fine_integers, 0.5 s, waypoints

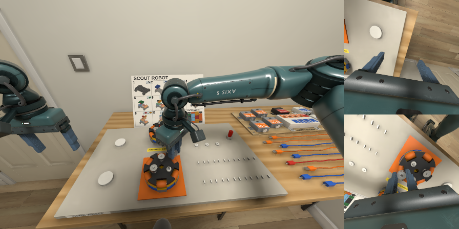R 377 -32 113, 0 0 -100, -73 69 0, 22. L 385 323 158, 0 0 -100, -1 100 0, 90. Base. Head -4 32. Camera 118 -6 425, 84 -6 -53, -7 -100 0
37653,-3190,11338,-12466,28837,-47,2243,38461,32309,15761,-196,31379,32,9002,0,0,0,-695,5611

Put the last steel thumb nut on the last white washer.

34787,44,11171,-18616,25260,17,1321,38506,32313,15785,-194,31375,25,9002,-17,4,-1,-674,5641
